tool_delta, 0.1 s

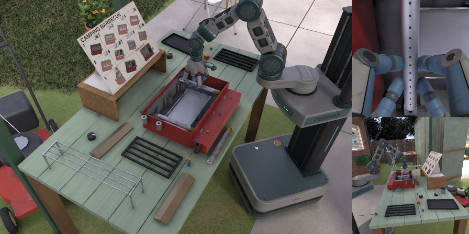R 92 1062 1270, 1 100 0, -97 1 -25, 30, tips 0 -24 156, 24 0 156, 0 24 156, -24 0 156. Base. Camera 1167, -1 72 69, 100 1 0

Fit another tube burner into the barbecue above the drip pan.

R500500516500500500485t500521489i467500480m500467480r533500480 B500500500
